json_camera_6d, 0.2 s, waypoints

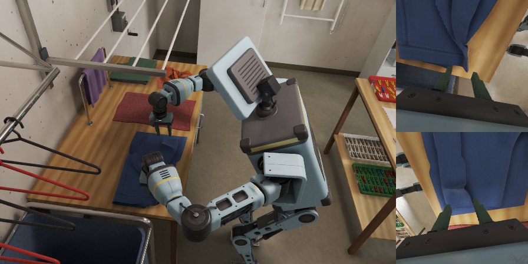R -175 7 1613, 8 74 66, -99 -4 16, 51. L -187 266 1350, -7 72 69, 99 11 -1, 46. Base. Camera 1994, 6 -72 -69
{"right": {"position": [-0.175, 0.007, 1.613], "rotation": [-0.151, 0.666, -0.731, -0.985, -0.044, 0.164], "gripper": 0.051}, "left": {"position": [-0.187, 0.266, 1.350], "rotation": [0.086, -0.684, 0.724, 0.994, 0.110, -0.014], "gripper": 0.046}, "base": [0.000, 0.000, 0.000]}

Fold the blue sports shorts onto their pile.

{"right": {"position": [-0.177, 0.008, 1.615], "rotation": [-0.127, 0.670, -0.732, -0.989, -0.026, 0.148], "gripper": 0.051}, "left": {"position": [-0.188, 0.269, 1.351], "rotation": [0.115, -0.678, 0.726, 0.991, 0.132, -0.033], "gripper": 0.046}, "base": [0.000, 0.000, 0.000]}
